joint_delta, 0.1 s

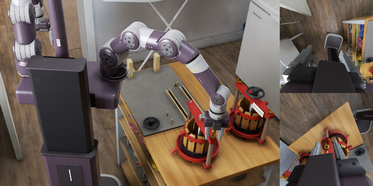R joints 116 42 29 62 0 45 63, -152 -632 231, 0 -1 -100, -3 100 -1, 43. L joints 8 11 10 128 0 31 -8, 345 225 341, 0 0 -100, 0 -100 0, 94. Torso joints 862. Base. Camera -1301 -405 1408, 77 6 -64, 8 -100 1

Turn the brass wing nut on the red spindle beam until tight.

R498492504507500498504500 L501500500500500500499500 B500500500
